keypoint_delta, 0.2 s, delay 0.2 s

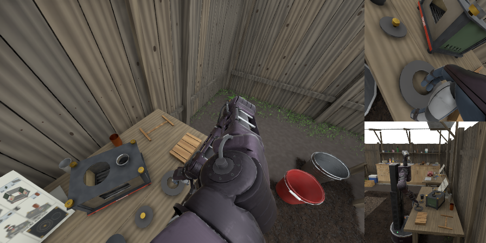R -3 658 206, 18 98 -5, -94 19 27, 44, tips 12 11 105, 20 67 105, 5 68 105, -9 34 56, -18 32 50. Base. Head -52 46. Camera 1434, 0 72 69, 100 0 0

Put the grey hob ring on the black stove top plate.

R499503501504500499496502501t500500500i500500500r500500499l500500500 B500500500
